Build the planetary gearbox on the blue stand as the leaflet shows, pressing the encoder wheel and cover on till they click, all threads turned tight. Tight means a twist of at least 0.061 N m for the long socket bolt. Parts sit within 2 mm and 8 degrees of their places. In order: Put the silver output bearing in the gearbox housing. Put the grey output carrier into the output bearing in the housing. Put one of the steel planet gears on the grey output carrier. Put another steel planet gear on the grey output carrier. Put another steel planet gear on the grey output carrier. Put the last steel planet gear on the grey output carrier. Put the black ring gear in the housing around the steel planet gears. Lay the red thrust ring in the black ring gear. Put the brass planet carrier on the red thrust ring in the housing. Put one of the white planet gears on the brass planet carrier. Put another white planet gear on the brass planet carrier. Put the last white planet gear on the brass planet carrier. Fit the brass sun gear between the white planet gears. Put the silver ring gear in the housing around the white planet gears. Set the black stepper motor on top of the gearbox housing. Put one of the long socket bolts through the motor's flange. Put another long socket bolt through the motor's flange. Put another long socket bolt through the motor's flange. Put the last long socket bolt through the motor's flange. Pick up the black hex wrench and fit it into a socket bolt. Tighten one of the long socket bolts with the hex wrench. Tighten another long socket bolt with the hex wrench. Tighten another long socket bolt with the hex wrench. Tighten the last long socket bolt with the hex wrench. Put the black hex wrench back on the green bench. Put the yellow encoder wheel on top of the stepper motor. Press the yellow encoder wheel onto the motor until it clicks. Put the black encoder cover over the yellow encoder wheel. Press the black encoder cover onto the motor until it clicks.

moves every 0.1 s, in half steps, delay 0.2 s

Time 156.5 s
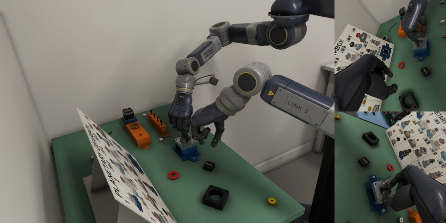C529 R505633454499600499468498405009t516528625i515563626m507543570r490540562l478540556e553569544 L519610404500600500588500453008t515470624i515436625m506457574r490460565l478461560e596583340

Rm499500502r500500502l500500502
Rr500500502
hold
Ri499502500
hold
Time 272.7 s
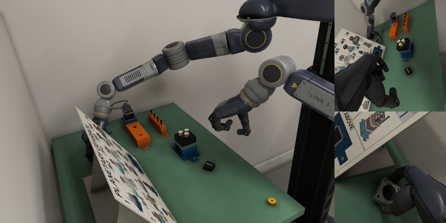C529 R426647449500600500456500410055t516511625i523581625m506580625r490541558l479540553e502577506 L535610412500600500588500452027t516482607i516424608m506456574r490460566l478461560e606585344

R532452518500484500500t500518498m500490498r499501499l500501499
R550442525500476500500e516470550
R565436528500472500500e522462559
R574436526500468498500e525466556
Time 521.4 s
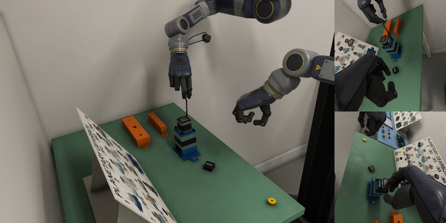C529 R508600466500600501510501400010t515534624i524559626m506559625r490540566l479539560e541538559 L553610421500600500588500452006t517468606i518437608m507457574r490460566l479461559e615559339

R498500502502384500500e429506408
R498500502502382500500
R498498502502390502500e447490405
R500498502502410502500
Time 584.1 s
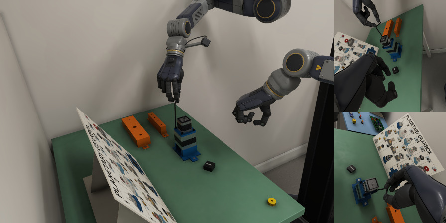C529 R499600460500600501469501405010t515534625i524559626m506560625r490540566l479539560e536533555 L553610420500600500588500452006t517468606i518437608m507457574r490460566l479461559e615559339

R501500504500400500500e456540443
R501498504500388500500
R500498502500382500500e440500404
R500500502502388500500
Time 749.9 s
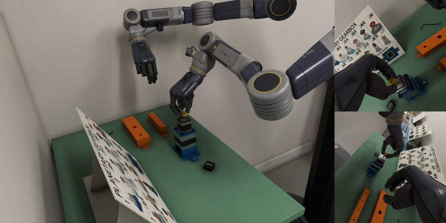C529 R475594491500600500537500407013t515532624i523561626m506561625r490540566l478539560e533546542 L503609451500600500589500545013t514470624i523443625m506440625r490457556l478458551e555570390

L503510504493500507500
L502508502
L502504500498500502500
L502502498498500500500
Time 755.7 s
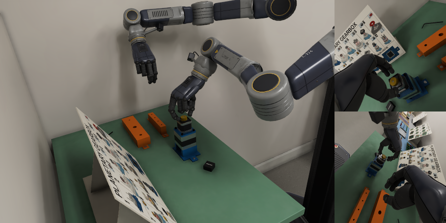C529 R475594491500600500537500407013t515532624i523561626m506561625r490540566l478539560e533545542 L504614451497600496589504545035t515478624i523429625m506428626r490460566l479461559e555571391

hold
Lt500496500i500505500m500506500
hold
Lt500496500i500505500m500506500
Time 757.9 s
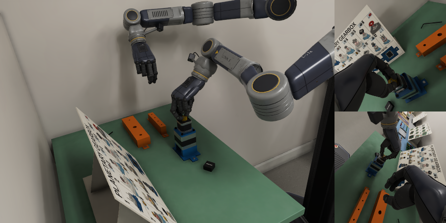C529 R475594492500600500537500407013t515532624i523561626m506561625r490540566l478539560e533545542 L504614452497600497589504544006t515464624i524448625m506439624r490460561l479460555e555572391

L501498494r500499499
L501496494
hold
hold
hold
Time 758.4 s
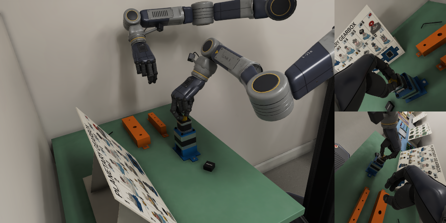C529 R475594492500600500537500407013t515532624i523561626m506561625r490540566l478539560e533545542 L504614452497600497589504544006t516464624i524448625m506439624r490458559l479459554e555572391

L501498494t500498500i500501500
Lt500499500i500501500
Lt500501500i500499500m500499500
Lt500502499i500497500m500497500
Lt500503499i500496500m500496500
Lt500507499i501488500m500492500r500500502l500501501
Lt499509500i501485500r500500503l500500502
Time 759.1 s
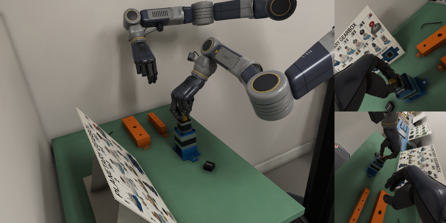C529 R475594492500600500537500407013t515532624i523561626m506561625r490540566l478539560e533545542 L504613452497600497589504544011t516468624i524446625m506438624r490458559l479459553e555571391

Lt499506501i501483500m500497501r500500503l499500503
Lt500502501i499493500l500500503
Li499499500r500500502
Lt500499500
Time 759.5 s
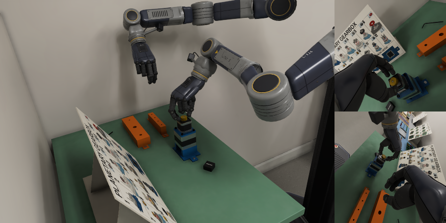C529 R475594491500600500537500407013t515532624i523561626m506561625r490540566l478539560e533545542 L504613451497600496589504545030t515476624i525431625m506430625r490458562l478459555e555571391

Lr500500502l500500501
hold
Lr500501501
Lr500501501l500501501
R507494493t500492500i500508500m500508500 L504492499
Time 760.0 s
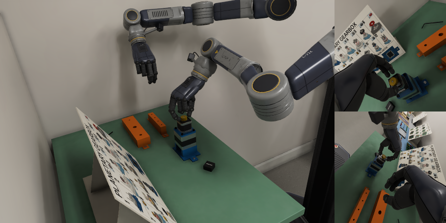C529 R475594491500600500537500407013t515532624i523561626m506561625r490540566l478539560e533545542 L504613451497600496589504545030t515476624i524430625m506431625r490458564l478460558e555571391

R513486485500504500500t500484500i500516500m500516500 L504482499r500501501
R524482469500510500500 L505472493500502500500l501500501
R539484450500518500500 L507470484500504500500
R552488433500524500500 L513470463502510500500
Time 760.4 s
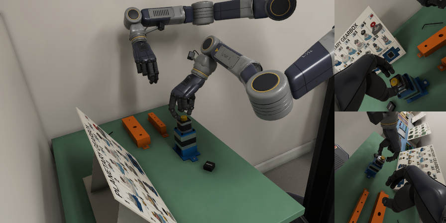C529 R477592489500600500535500406035t515522625i523572626m506573625r490540566l478539560e533545543 L504611451497600496589504544030t515476624i524430625m506431625r490460566l478461559e555571391

R560490421500528500500e515504524 L520472437502520498500e525494420
R563498414500528500500e509500517 L528472413502528498500e543494398
R564506412500526500500e504502507 L534470402502530498500e562496388
R563518414498526500500e500506498 L535470397502532498500e576496389
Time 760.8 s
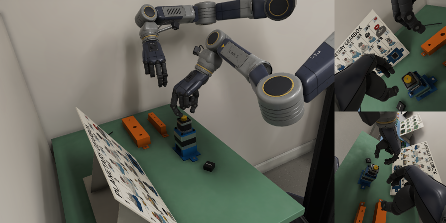C529 R487590475500600501517501401045t515517624i523577626m506577625r490540566l478539560e537547549 L507605441498600497594503534030t515476624i524430625m506431625r490460566l479460560e557569381

R560532421498526500500e496508493 L535470397502534498500e589494395
R557544426498526500500e493510485 L533470400502532498500e598494407
R552554431500528500500e490510480 L530470404502530498500e599492423
R549564437500530500500e487510474 L525476422502524498500e583492445
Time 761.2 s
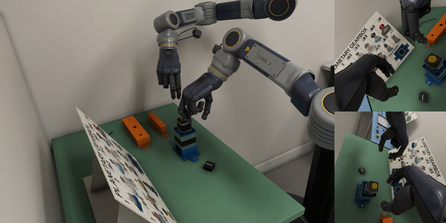C529 R500595456500600501498500400045t515516624i523577626m506577625r490540566l478539560e537547550 L514598419498600499599502510030t515476624i524430625m506431625r490460566l479460560e573568357

R546572442498530500500e486510470 L518482446502516498500
R541578447498530500500 L511490471500510498500
R537582450498528500500 L504496491
R536584454500526500500 L502498500
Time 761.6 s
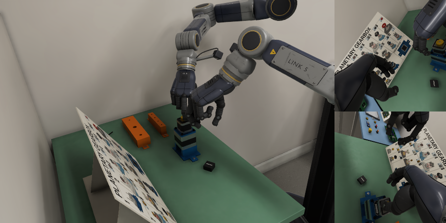C529 R510610443500600500476500403045t515516624i523577626m506577625r490540566l478539560e534549544 L519594404500600500600500495030t515476624i524430625m506431625r490460566l479460560e591567344

R534586457500526500500
R533584459500526500500
R531578461500524500500e511572453
R525562471500520502500e513558461
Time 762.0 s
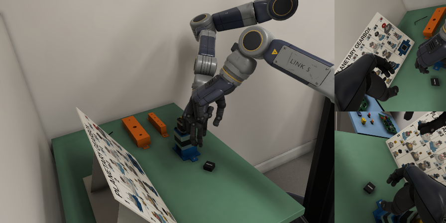C529 R518629432501600500457501409045t515516624i523577626m506577625r490540566l478539560e532558534 L519594404500600500600500493030t515476624i524430625m506431625r490460566l479460560e593567344

R517542480498514502500e511540473
R508524490e507524486
hold
hold
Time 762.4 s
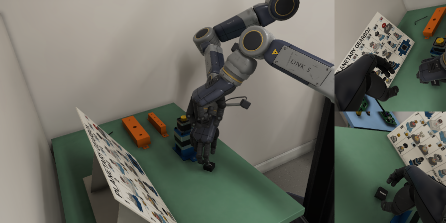C529 R522641426500600500446500416045t515516624i523577626m506577625r490540566l478539560e534571526 L519594403500600500600500494030t515476624i524430625m506431625r490460566l479460560e593567344

hold
R502498502
hold
R503498504 L501500504
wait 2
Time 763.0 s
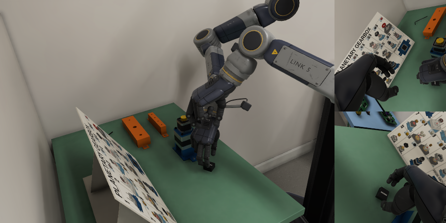C529 R522641426500600500446500416045t515516624i523577626m506577625r490540566l478539560e535572525 L519594404500600500600500494030t515476624i524430625m506431625r490460566l479460560e593567344

hold
R500508502500502500500
R500518500
R500524500
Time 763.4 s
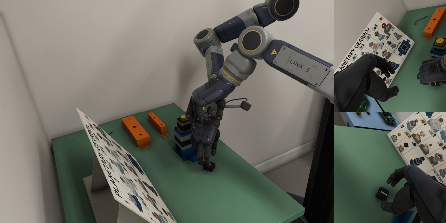C529 R522641426500600500446500416045t515516624i523577626m506577625r490540566l478539560e535572526 L519594404500600500600500494030t515476624i524430625m506431625r490460566l479460560e592567344

R500524500
R502520502
R502516502
R500510502
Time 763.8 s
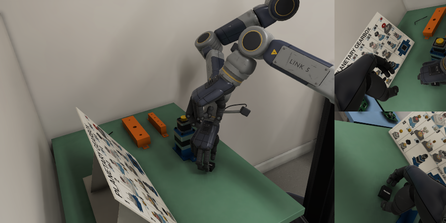C529 R522647426500600500446500416045t515516624i523577626m506577625r490540566l478539560e536575525 L519594404500600500600500494030t515476624i524430625m506431625r490460566l479460560e592567344

hold
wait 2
Rt500506500i500494500m500495500
hold
Rt500506500i500494500m500495500
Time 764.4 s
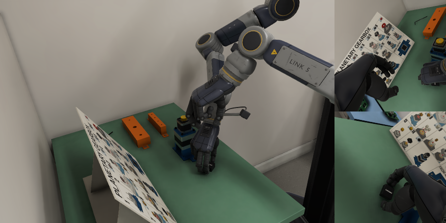C529 R522649426500600500446500416045t515516624i523577626m506577625r490540566l478539560e537576524 L519594404500600500600500494030t515476624i524430625m506431625r490460566l479460560e592567344

Rt500505500i500494500m500495500
Rt500504500i500494500m500495500
Rt500504500i500494500m500495500
Rt500500499i500499500m500495500
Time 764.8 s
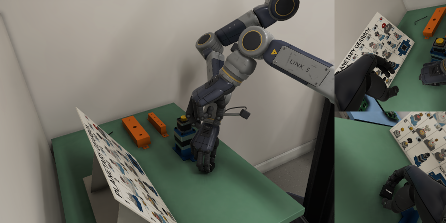C529 R522648426500600500446500416032t515523625i523569626m506571625r490540566l478539560e537576524 L519594404500600500600500494030t515476624i524430625m506431625r490460566l479460560e592567344

Rm500498500
Rt500506499i500496499m500499499r500500499l501500499
Rt501512498i499493498m500498498r500500497l501500497
Rt501513498i499493498m500496498
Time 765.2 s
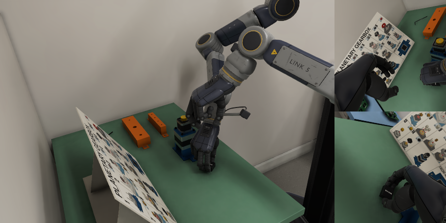C529 R522648426500600500446500416028t515523624i524567626m506566626r490540566l478539560e537576524 L519594404500600500600500494030t515476624i524430625m506431625r490460566l479460560e592567344

Rt501511498r500500497l501500497
Rr500500497l500500498
Rr500500497l500500498
Rr500500497l500500498
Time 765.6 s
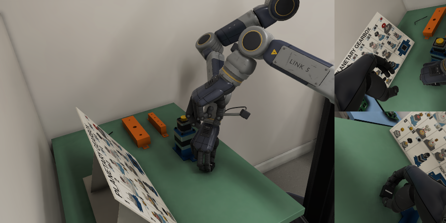C529 R522648426500600500446500416026t515525624i524566626m507567625r490540563l479539557e537576524 L519594404500600500600500494030t515476624i524430625m506431625r490460566l479460560e592567344

hold
Rr500501497l500501498
R502494502 L502498502500506500500
R503484504 L502498502500516500500
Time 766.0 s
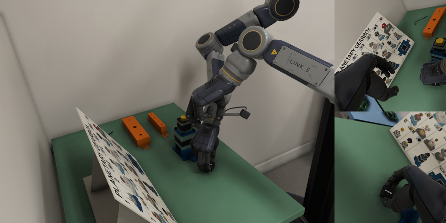C529 R522648426500600500446500416026t515525624i524566626m507567625r490540559l479540554e537576524 L519594404500600500600500494030t515476624i524430625m506431625r490460566l479460560e592567344

R499470506500504502500r500501499l500501498 L502498502500524500500
R494456509500510502500e491480508 L502498502500530502500
R489438516500516500500 L502498502500532502500
R486418523500522498500t502511498r499501499l500501499 L502498502500532500500
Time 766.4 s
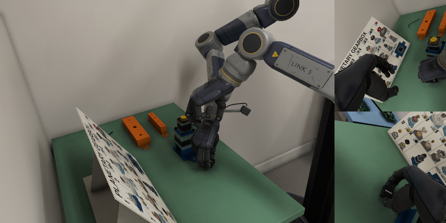C529 R522644427500600500444500417026t515525624i524566626m507567625r490541557l478541552e537575525 L519594404500600500598500480030t515476624i524430625m506431625r490460566l479460560e594567343

R483408528500528500500e489468518 L503500504500530500500
R480404531500532500500e488464511 L502498502500528500500
R478408533502530500500e488464513 L502498502500520500500
R477416537502526500500e491464516
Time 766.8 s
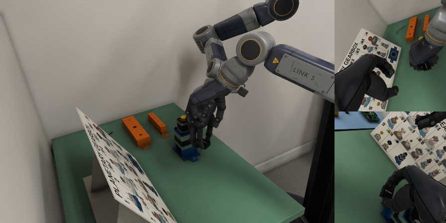C529 R518626432499600500430499429026t515525624i524566626m507567625r490542556l478542551e535569529 L519594404500600500591500458030t515476624i524430625m506431625r490460566l479460560e597567342

R470430545500524500500e497468525
R459444559500522500500e504472540
R456470566500520500500e511484545
R461500561500520500500e516500538
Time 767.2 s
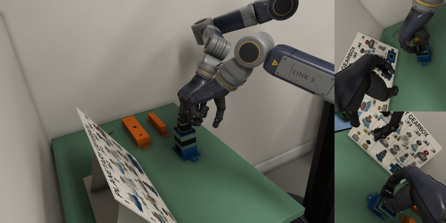C529 R511609440500600500417499444026t515525625i524566626m507567625r490542556l478542551e533562534 L519594404500600500588500452030t515476624i524430625m506431625r490460566l479460560e597567342

R473518540500516500500
R489524518500508500500
R501518504500504500500
hold
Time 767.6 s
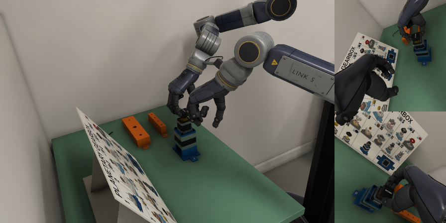C529 R504610451500600500411500455026t515525625i524566626m507567625r490542556l478542551e536561542 L519593404500600500588500452030t515476624i524430625m506431625r490460566l479460560e597567342

R502500500
hold
hold
R500504500502502500500
R498510500502506500500
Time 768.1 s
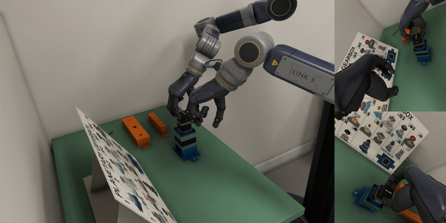C529 R504612451500600500410500456026t515525625i524566626m507567625r490542556l478542551e537563542 L519594404500600500588500452030t515476624i524430625m506431625r490460566l479460560e597567342

R500510500
hold
R502500502
R502500502
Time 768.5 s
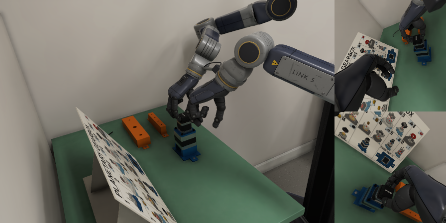C529 R503613451500600501409500459026t515525625i524566626m507567625r490542556l478542551e536563541 L519594404500600500588500452030t515476624i524430625m506431625r490460566l479460560e597567342

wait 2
Rt501508498i500495499m500497499r500501500
Rt500503500i500498500m500499500
Rt500499500i500501500m500501500r500499500
Rt500498500i499502500m500502500r500499500
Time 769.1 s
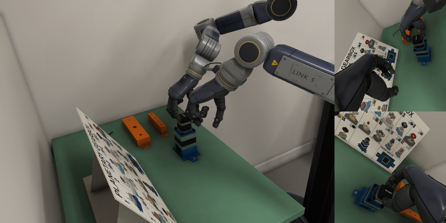C529 R503613451500600500409500459026t515525625i524566626m507567625r490542556l478542551e536564541 L519594404500600500588500452030t515476624i524430625m506431625r490460566l479460560e597567342

Rt500497500i500504500m500504500
Rt500496500i500504500m500504500
Rt500496500i500506500m500505500r500500503l500498504
Rr500499503l500499503
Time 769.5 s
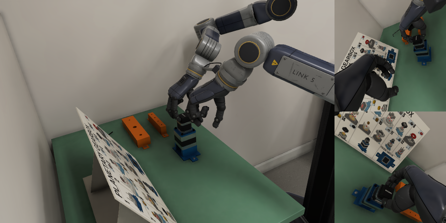C529 R503613451500600500409500459031t515523625i524568626m507569625r490542556l478542551e536564541 L519594404500600500588500452030t515476624i524430625m506431625r490460566l479460560e597567342

Rr500499507l501498505
Rl501499502
Rl500500502
Rr500500502l500500502
